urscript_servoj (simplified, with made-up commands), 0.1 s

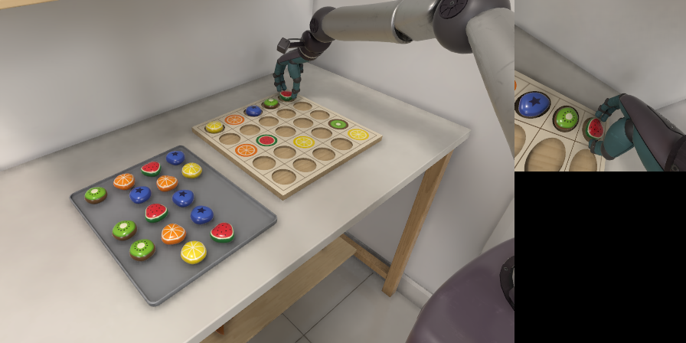R joints 25 72 32 40 -27 37 -7, 813 -153 790, 0 0 -100, 100 0 0, 41, tips 14 18 125, 24 75 125, 7 75 126, -10 43 56, -22 42 51. Torso joints 571. Camera 53 424 1256, 66 -41 -62, -53 -85 0
servoj([0.4385, 1.2532, 0.5533, 0.6978, -0.4656, 0.6372, -0.1267])
rq_move(145)
set_thumb([0.014, 0.018, 0.125])
set_index([0.024, 0.075, 0.125])
set_middle([0.007, 0.075, 0.126])
set_ring([-0.010, 0.043, 0.056])
set_little([-0.022, 0.042, 0.051])
set_torso([0.571])

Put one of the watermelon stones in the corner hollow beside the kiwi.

servoj([0.4548, 1.1603, 0.5940, 0.8560, -0.5152, 0.6031, -0.0853])
rq_move(107)
set_thumb([0.015, 0.011, 0.125])
set_index([0.024, 0.082, 0.125])
set_middle([0.007, 0.083, 0.126])
set_ring([-0.010, 0.041, 0.060])
set_little([-0.021, 0.039, 0.054])
